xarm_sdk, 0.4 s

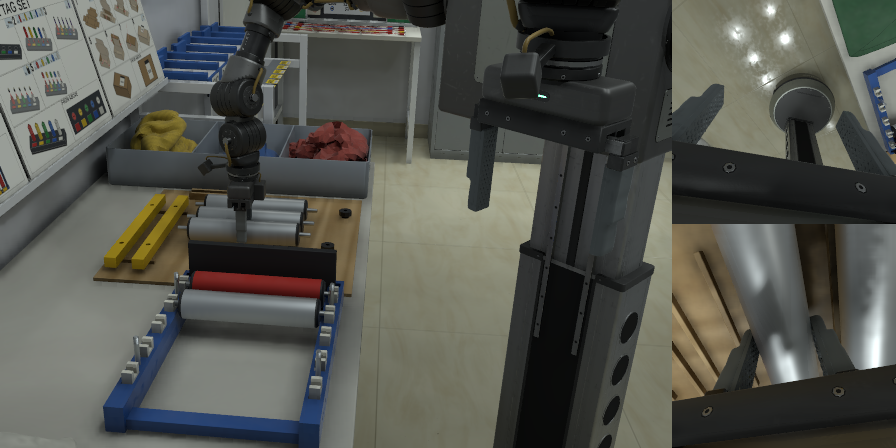R 218 -599 40, 0 0 -100, -73 -68 0, 49. L 565 287 452, 0 0 -100, 0 -100 0, 110. Base. Camera 1097 598 691, -64 -66 -39, -73 68 3
right.set_servo_cartesian([217.8, -599.3, 39.8, 179.9, 0.1, -46.9])
right.set_gripper_position(381)
left.set_servo_cartesian([564.5, 286.7, 452.1, -180.0, 0.1, 0.0])
left.set_gripper_position(850)
base.move(0.0, 0.0, 0.0)

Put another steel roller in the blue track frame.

right.set_servo_cartesian([239.3, -580.0, 122.0, 180.0, 0.0, -47.0])
right.set_gripper_position(306)
left.set_servo_cartesian([564.0, 287.3, 452.3, -180.0, 0.0, 0.0])
base.move(0.0, -0.2, 0.0)
